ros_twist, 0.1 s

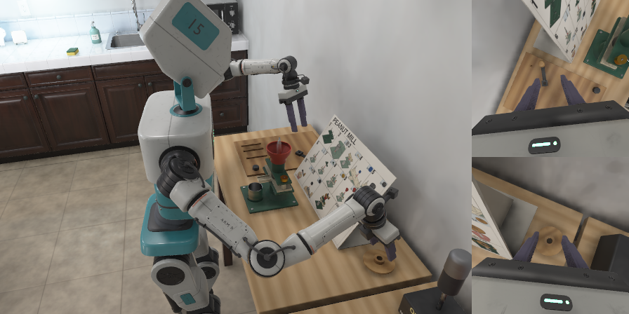R 638 -298 66, 39 16 -91, 39 -92 0, 60. L 502 289 172, 19 -24 -95, -76 -65 1, 54. Base. Camera 171 -1033 924, 4 83 -56, 100 -7 -3

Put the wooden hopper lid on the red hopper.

right_twist: {linear: {x: 0.000, y: 0.000, z: 0.000}, angular: {x: 0.00, y: 0.00, z: 0.00}}
right_gripper: {position: 0.060}
left_twist: {linear: {x: 0.047, y: 0.087, z: -0.072}, angular: {x: 0.03, y: -0.06, z: -0.09}}
left_gripper: {position: 0.054}
cmd_vel: {linear: {x: 0.000, y: 0.000}, angular: {z: 0.00}}
